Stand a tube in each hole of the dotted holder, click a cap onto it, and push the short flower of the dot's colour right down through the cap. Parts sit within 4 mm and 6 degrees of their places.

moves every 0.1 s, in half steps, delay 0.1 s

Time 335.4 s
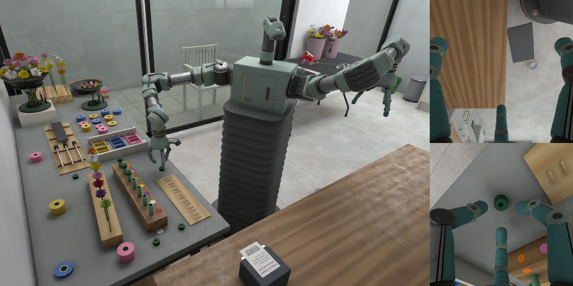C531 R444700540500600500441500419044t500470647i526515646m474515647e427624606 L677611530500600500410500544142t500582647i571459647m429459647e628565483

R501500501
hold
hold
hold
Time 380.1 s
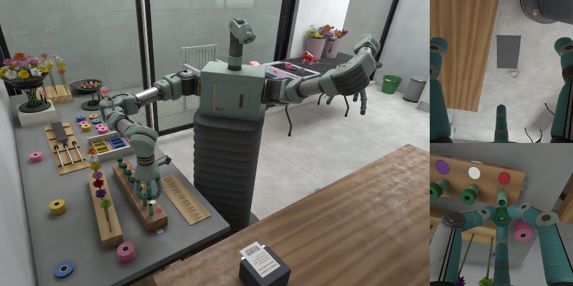C531 R449675450500600500523500403019t500484646i515509646m485510646e407617507 L650611531500600500402500520142t500582647i571459647m429459647e614565474

R500520503504500496500
R499540501508500491500
R499546501
R499536501
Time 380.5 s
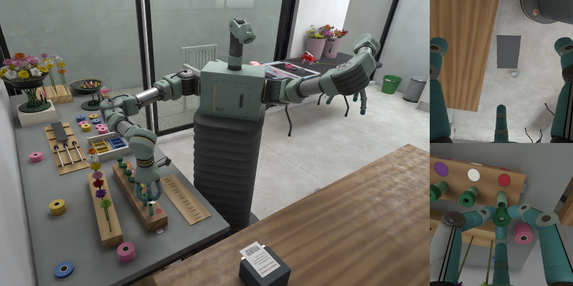C531 R449678450502600502523502403019t500484646i515509646m484509646e408619507 L650611531500600500402500520142t500582647i571459647m429459647e614565474

R500522503
R500514503
R500512503i471482478m529483479
R500512503
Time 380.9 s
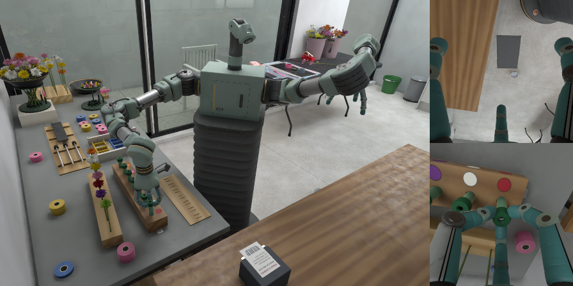C531 R449684450504600504523503403019t500484646i515509646m484509646e408622507 L650611531500600500402500520142t500582647i571459647m429459647e614565474

hold
hold
R499498501
hold
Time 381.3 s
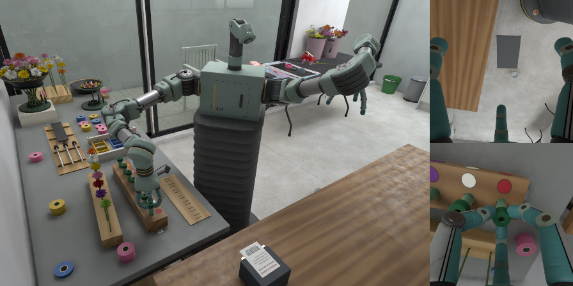C531 R449686450504600504523503403019t500484646i515509646m484509646e409623507 L650611531500600500402500520142t500582647i571459647m429459647e614565474

hold
hold
hold
R499510501t500527483i466481473m533481474
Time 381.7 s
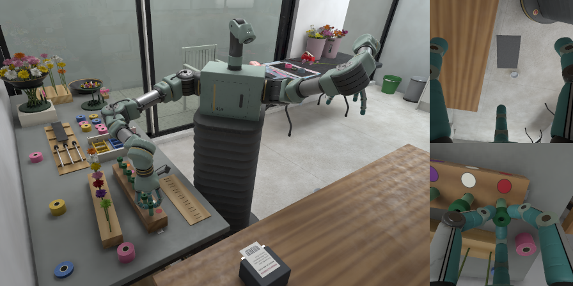C531 R449686450504600504523503403019t500484646i515509646m484509646e409623507 L650611531500600500402500520142t500582647i571459647m429459647e614565474

R500522503t500530480i464479469m536479470
R500532503i463479468m536479469
R499534504t500530480m536478469
R499536504i463479468
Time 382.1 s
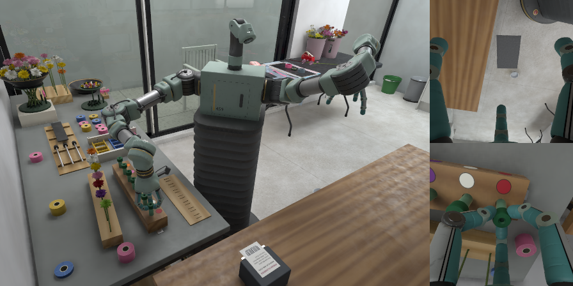C531 R449687450504600503523502403018t500484646i515509646m485509645e409624507 L650611532500600500402500520142t500582647i571459647m429459647e614565474

hold
hold
hold
hold
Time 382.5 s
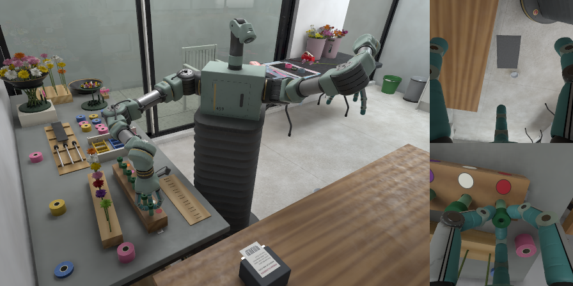C531 R449687450504600503523502403018t500483645i515508645m485508645e409625507 L650611532500600500402500520142t500582647i571459647m429459647e613565473

R499518504t500524486i471484479m529484480
R499506504t500509496i489494495m511494495
R499498504t500499500i500500501m500500501
R499488504t500498500i501501500m499501500
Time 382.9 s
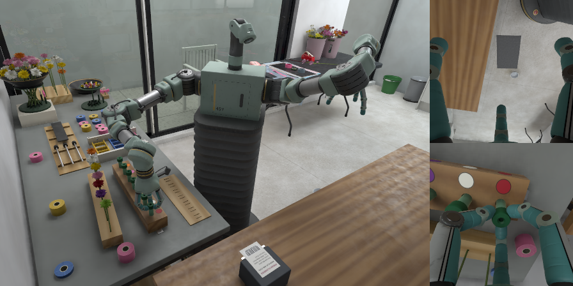C531 R449687450504600503523502403020t500482646i516508646m484509645e409625507 L650611531500600500402500520142t500582647i571459647m429459647e613565473

R499466507t500498500i502502500m498501500
R497440506500502500500t500497499i502502499m497502499
R487400496499510501500t500487500i511507500m489507500
R471378484499520501500t500481501i517510501m482510501
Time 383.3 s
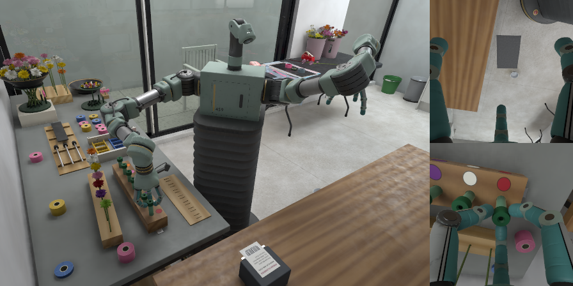C531 R449681450504600504523503403027t500478646i518510646m481510645e408621507 L650611531500600500402500520142t500582647i571459647m429459647e614565474

R439374463497528503500m486508501
R410392445497530503500
R385418430497530503500
R378436423497530503500
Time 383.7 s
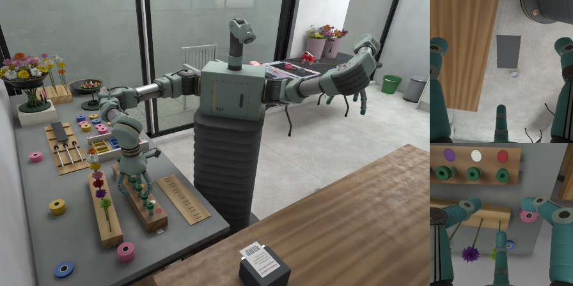C531 R438661443503600502507502400062t500461647i534519647m466519646e407608507 L650611531500600500402500520142t500582647i571459647m429459647e614565474

R388454430496526504500m499501500
R407470442496522504500i500501500
R442498466497514503500
R471518484497508503500
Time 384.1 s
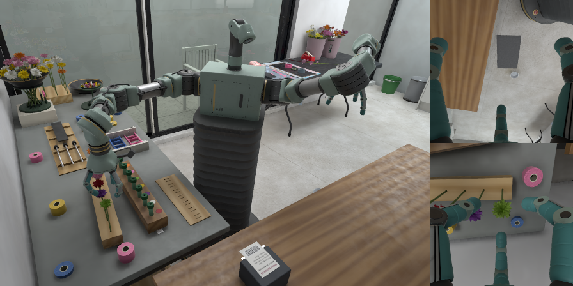C531 R419654432502600500492500400064t500460647i534520647m466520646e412603503 L649611531500600500402500520142t500582647i571459647m429459647e614565474

R491522498
R499514501499502501500
hold
hold
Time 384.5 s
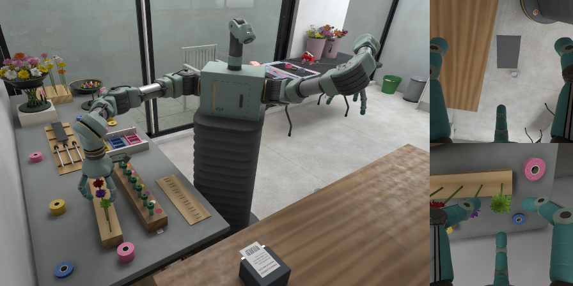C531 R417657430501600500489500401064t500460647i534520647m465520646e413604501 L650611531500600500402500520142t500582647i571459647m429459647e614565474

hold
hold
hold
hold
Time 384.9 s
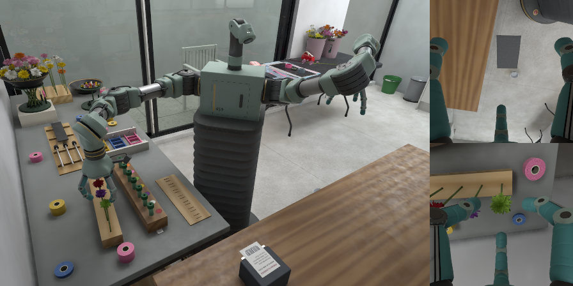C531 R417657430501600500489500401064t500460647i534520647m465520646e413605501 L650611531500600500402500520142t500582647i571459647m429459647e614565474

R502496504
hold
hold
hold
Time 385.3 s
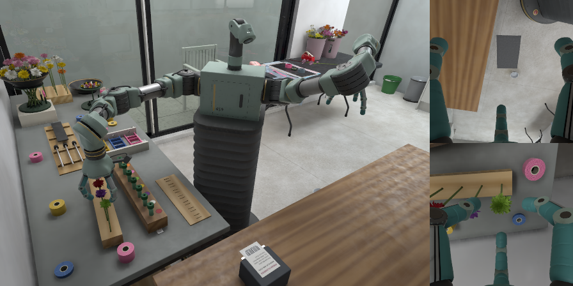C531 R417657430501600500489500401064t500460647i534520647m465520646e413604501 L650611531500600500402500520142t500582647i571459647m429459647e614565474

R499538504501500501500t500505500i496498500m503498501
R499578504i495497500m504498501
R499606504t500506500m504498500
R499598501t500506500i495497500m505497500
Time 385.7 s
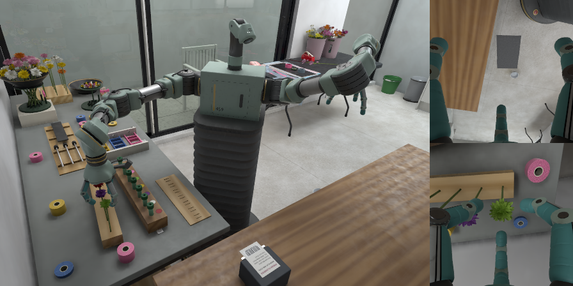C531 R417665431500600501489501401056t500465647i531518647m468519647e413607501 L650611531500600500402500520142t500582647i571459647m429459647e614565474

R500574503499500501500t500506500i495497500m505497500
R500550503t500506500m505497500
R502528504t500506500i495497500m505497500
R499514504t500506500i495497500m505497500
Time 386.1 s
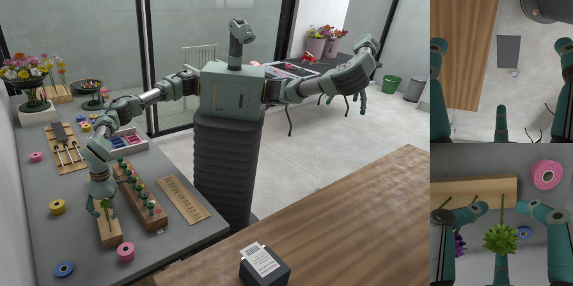C531 R417678430499600500489500401043t500472647i526515647m473515647e414616501 L649611531500600500402500520142t500582647i571459647m429459647e614565474

R500506503t500506500i495497500m505497500
Rt500506500i495497500m505497500
Rt500505500i495497500m505497500
Rt500505500i495497500m505497500
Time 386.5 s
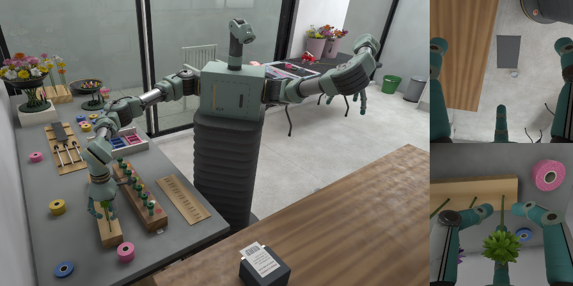C531 R417680430499600500489500401030t500479647i520512647m479512647e414617501 L650611531500600500402500520142t500582647i571459647m429459647e614565474

Rt500505500i495497500m505497500
Rt500505500i495497500m505497500
Rt500506500i495497500m505497500
Rt500506500i495497500m505497500
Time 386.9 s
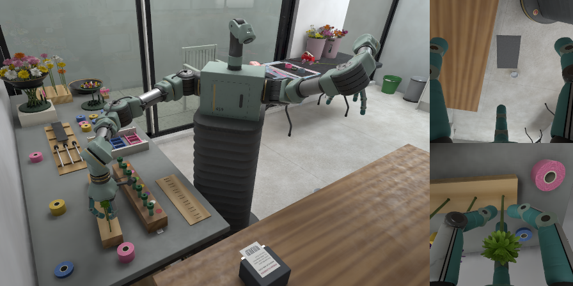C531 R417680430499600500489500401017t500485647i514509647m485509647e414617501 L650611531500600500402500520142t500582647i571459647m429459647e614565474

Rt500506500i495497500m505497500
Rt500506500i495497500m505497500
Rt500506499i495497499m506497499
Ri495497499m506497499
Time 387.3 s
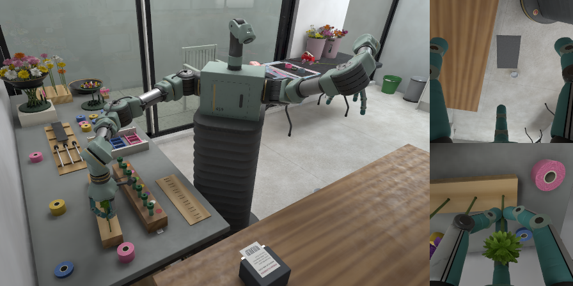C531 R417680430499600500489500401004t500493647i509505647m490506647e414617501 L650611531500600500402500520142t500582647i571459647m429459647e614565474

Rt500502499i497498498m503498498
Rt500505497i493496495m507495495
Rt500508496i489494493m511493493
Rt500509495i488493493m512493493
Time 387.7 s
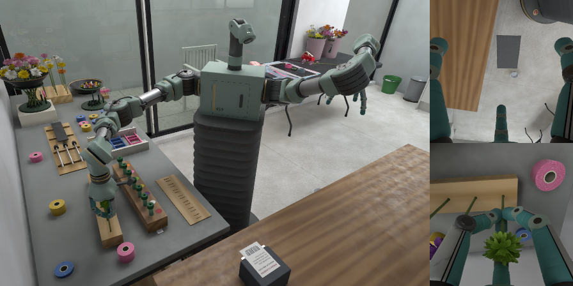C531 R417680430499600500489500401000t500494647i508504647m492505647e414617501 L650611531500600500402500520142t500582647i571459647m429459647e614565474

R500496503m512494493
R500476503i489494494
R500450506
R509418517500502500500
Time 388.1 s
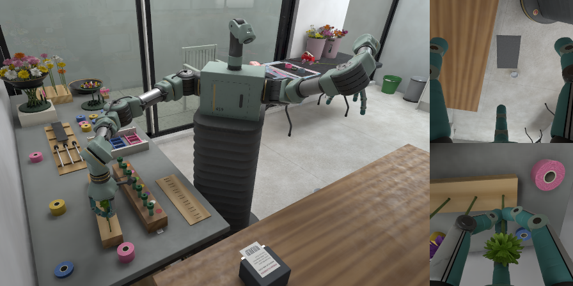C531 R417678430499600500489500401000t500495646i507504646m492504647e414617501 L650611531500600500402500520142t500582647i571459647m429459647e614565474

R517398535500508500500
R527390565500516500500
R528396596500524500500
R516412625500528500500
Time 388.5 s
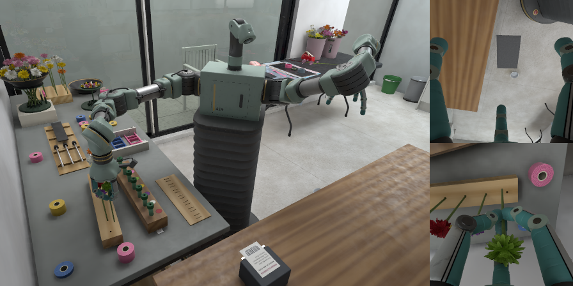C531 R420661437499600500483500401000t500495646i507504646m492505647e409608505 L650611531500600500402500520142t500582647i571459647m429459647e614565474

R492430642501532499500
R461452646501532499500i488496494
R440472646503532497500
R436488647501530499500
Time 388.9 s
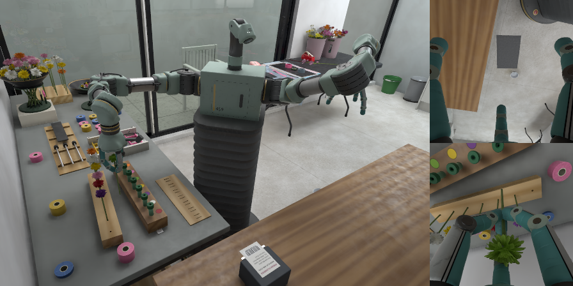C531 R419650460499600499466499406000t500495646i507504647m492505647e396599523 L650611531500600500402500520142t500582647i571459647m429459647e614565474

R445496653501530499500
R473498651501530499500
R501498647501530499500t500506496i489493493m513496493
R522498621501524499500
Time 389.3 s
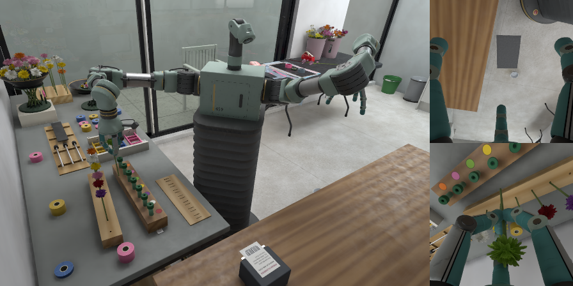C531 R411649486500600499449499414000t500496646i506505647m491503647e385599548 L649611531500600500402500520142t500582647i571459647m429459647e614565474

R529498589503518500500
R522498550
hold
hold
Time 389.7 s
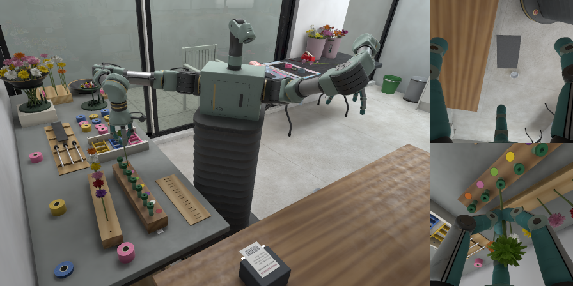C531 R416649500500600500441500419000t500496645i507504646m491504646e383600561 L649611532500600500402500520142t500582647i571459647m429459647e614565474

hold
hold
R503514503496500502500t500506497m514497493
R503532503492500503500
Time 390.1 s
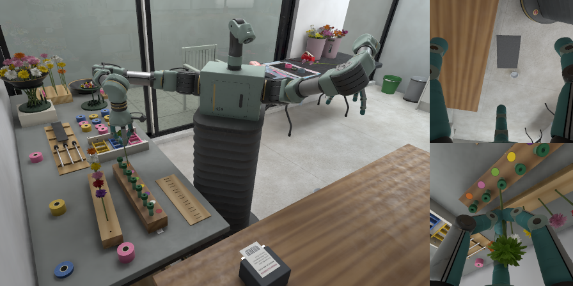C531 R416649500500600501441500419000t500496645i507504646m491504646e383600561 L649611531500600500402500520142t500582647i571459647m429459647e614565474

R503544503
R500544503
R499548501
R499560501
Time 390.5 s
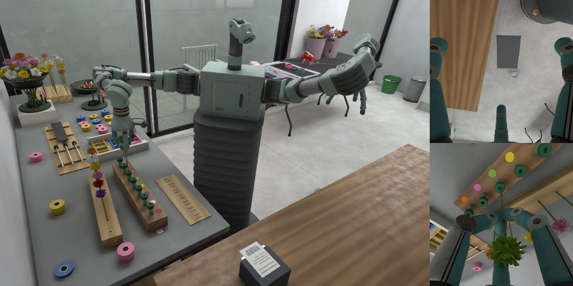C531 R416657500498600497441497419000t500495646i507504646m492504646e383602563 L649611531500600500402500520142t500582647i571459647m429459647e614565474

R500572500501500499500
R500578500
R501574501503500497500
R501566501
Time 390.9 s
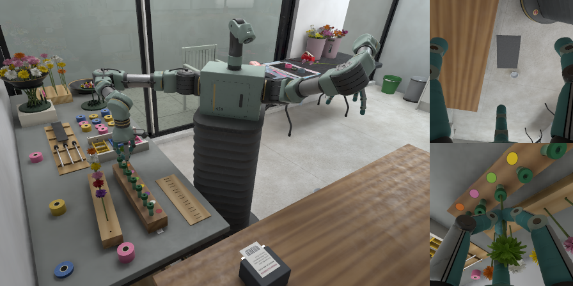C531 R416669500499600498441498419000t500495646i507504646m492504646e382606563 L649611531500600500402500520142t500582647i571459647m429459647e614565474

R500550503501500499500
R500534503m514498493
R502518504
R503506503500500500500
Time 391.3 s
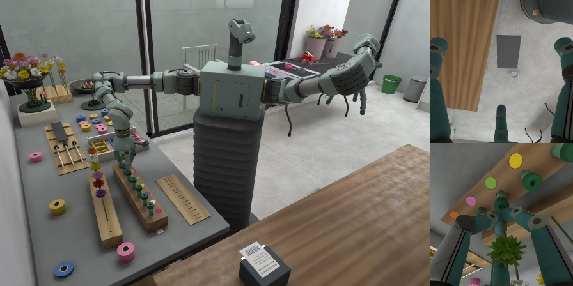C531 R416679500500600499441499419000t500496646i507504646m492504646e383609562 L649611531500600500402500520142t500582647i571459647m429459647e614565474

hold
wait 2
Rt500504498i492495495m510498495
Rt500501499i497498498m504499498
Rt500499500i501500500m499500500
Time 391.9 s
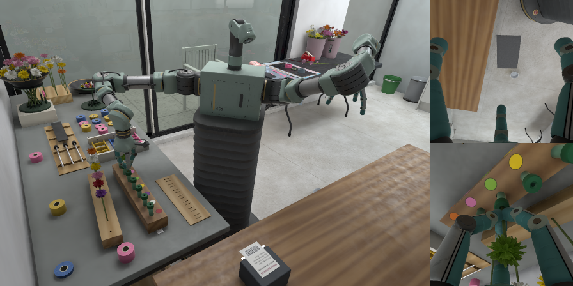C531 R416679500500600499441499419000t500495646i507504646m491504646e383609562 L649611531500600500402500520142t500582647i571459647m429459647e614565474

Rt500498500i502501500m498501500
Rt500497500i503502500m497502500
Rt500496500i503502500m497503500
Rt500487501i510506500m490507500
Rt500479501i516509500m484510500
